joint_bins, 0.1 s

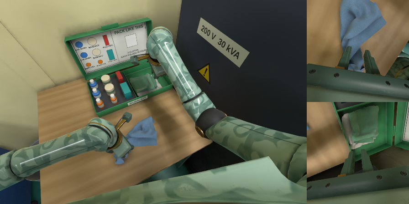R joints 42 -3 -21 86 52 -131 -33, 568 -110 165, 32 0 -95, 92 22 32, 17. L joints 41 33 -78 122 65 -96 51, 314 52 58, 14 -25 -96, -87 -50 1, 32. Torso joints 371. Base. Head -11 56. Camera 124 -14 616, 55 -11 -83, -20 -98 0

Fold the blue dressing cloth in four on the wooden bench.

128 128 128 128 128 128 128 40 129 116 127 122 129 117 147 74 128 128 128 128 128 128
